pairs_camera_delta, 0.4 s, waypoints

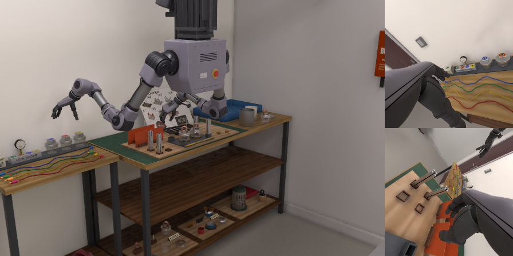R -169 -52 2725, -24 78 57, -81 16 -57, 40, tips 15 19 125, 23 75 126, 5 75 125, -11 40 66, -27 37 59. L -695 -62 2267, -7 93 37, 98 13 -15, 96, tips 15 12 123, 26 -105 124, 5 -106 125, -16 -106 122, -40 -102 103. Base. Camera 897, 0 -96 -28

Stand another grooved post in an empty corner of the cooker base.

R: position x=+1 y=+0 z=+0 rotation rx=+0.0 ry=-0.1 rz=+0.0 grip=+1 thumb thumb_x=+0 thumb_y=+0 thumb_z=+0 index index_x=+0 index_y=+0 index_z=+0 ring ring_x=+0 ring_y=+0 ring_z=+0 little little_x=+0 little_y=+0 little_z=+0 | L: position x=+0 y=+0 z=+0 | base forward=-3 left=+5 turn_left=+1.2
